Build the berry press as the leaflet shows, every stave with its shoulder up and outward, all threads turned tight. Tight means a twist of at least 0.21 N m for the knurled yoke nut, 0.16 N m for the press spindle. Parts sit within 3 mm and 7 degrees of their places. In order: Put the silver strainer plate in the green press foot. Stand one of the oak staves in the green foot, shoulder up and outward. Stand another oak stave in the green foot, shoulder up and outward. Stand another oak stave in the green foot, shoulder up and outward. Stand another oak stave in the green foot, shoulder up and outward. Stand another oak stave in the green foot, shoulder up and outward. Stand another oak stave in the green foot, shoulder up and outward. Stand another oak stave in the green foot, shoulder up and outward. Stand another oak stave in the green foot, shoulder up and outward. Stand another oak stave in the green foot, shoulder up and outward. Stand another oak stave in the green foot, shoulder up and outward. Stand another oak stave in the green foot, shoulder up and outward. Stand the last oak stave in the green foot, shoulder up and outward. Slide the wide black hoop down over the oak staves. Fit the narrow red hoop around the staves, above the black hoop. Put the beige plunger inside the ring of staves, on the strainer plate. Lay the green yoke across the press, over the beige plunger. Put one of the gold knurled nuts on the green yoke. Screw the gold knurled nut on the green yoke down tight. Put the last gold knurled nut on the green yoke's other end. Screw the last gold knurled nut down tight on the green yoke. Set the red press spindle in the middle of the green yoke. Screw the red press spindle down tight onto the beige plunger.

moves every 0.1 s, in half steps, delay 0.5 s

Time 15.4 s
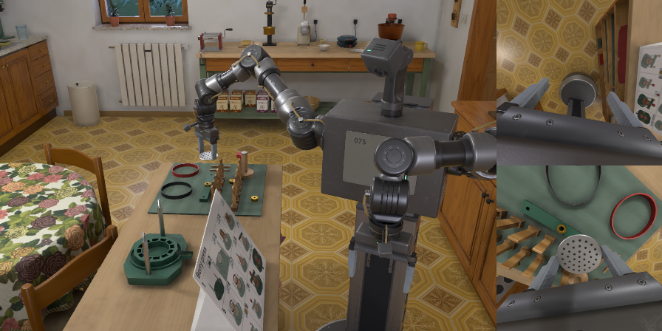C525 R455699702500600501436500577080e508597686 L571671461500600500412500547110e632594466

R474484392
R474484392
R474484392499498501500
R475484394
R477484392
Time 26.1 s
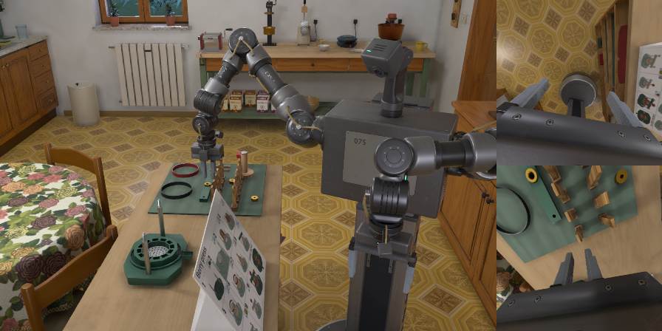C525 R463696645500600500598500480022e498580668 L571671461500600500412500547110e632594466

R501506499
hold
hold
hold
R501508501
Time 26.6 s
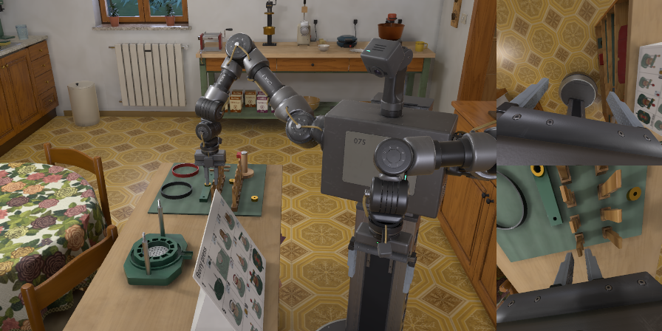C525 R464704647501600500600499493022e495584670 L571671461500600500412500547110e632594466

R503516503
R503528503
R501536501500502500500
R499532501
R500524500
hold
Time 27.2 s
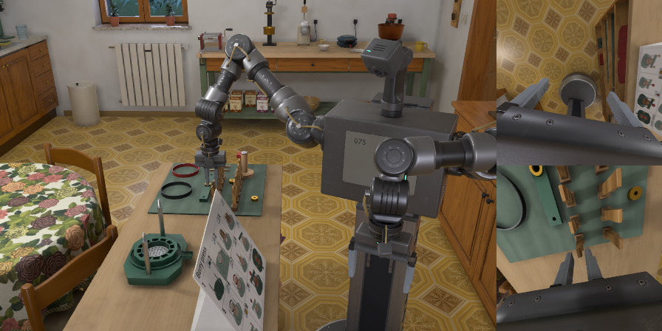C525 R464705648501600500600499492022e494586670 L571671461500600500412500547110e632594466

hold
hold
R500500500500500500478
hold
hold
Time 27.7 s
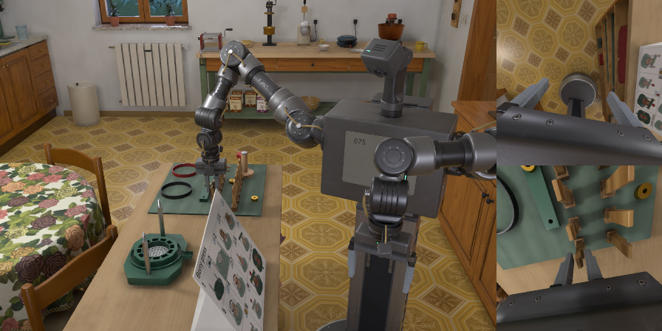C525 R464713648501600500600499491022e490591671 L571671461500600500412500547110e632594466

hold
hold
hold
R501492501
R500480500
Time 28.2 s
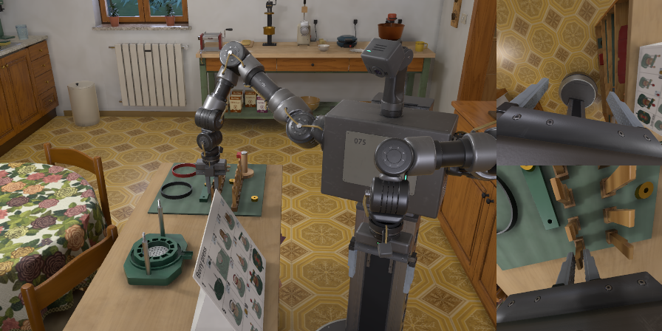C525 R464713648501600500600499491008e490591670 L571671461500600500412500547110e632594466

R501460499
R500436497
R494426484500510500500
R483430459500522500500
R472448442500532500500
R466466434500536500500
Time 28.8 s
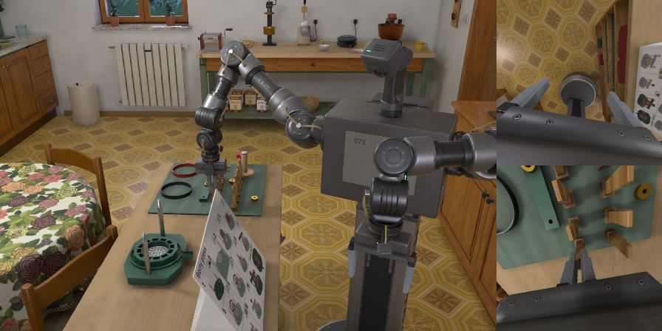C525 R464710648501600500600499491008e493588670 L571671461500600500412500547110e632594466

R466476431500538500500
R466478431500538500500
R466478431499538501500
R469478431499538501500
R469478431500538500500
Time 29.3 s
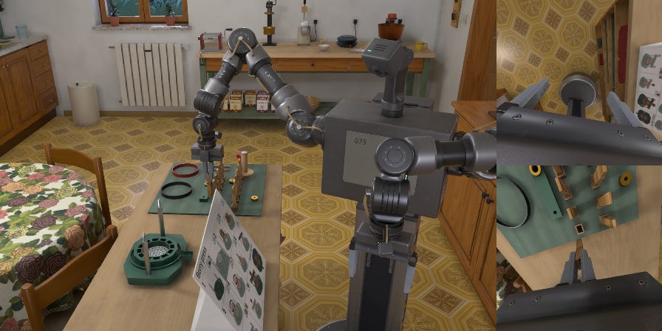C525 R460693639500600500597500474008e494578664 L572671461500600500412500547110e632594466

R468478430500538500500
R466478431500538500500
R467478433500538500500
R467478433500538500500
R469478431499538501500
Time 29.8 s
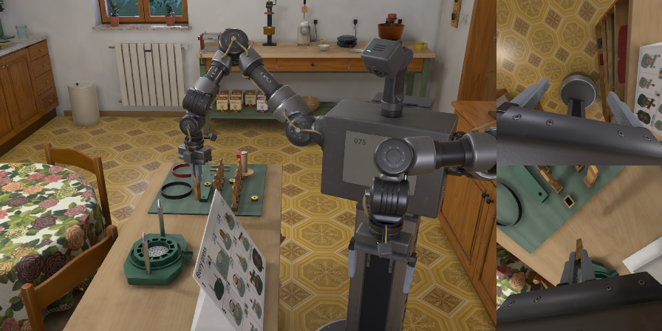C525 R451687621500600500582500442008e486578654 L571671461500600500412500547110e632594466

R466478431499538501500
R466476431500538500500
R467476433500538500500
R468478430499538501500
R469478431499538501500
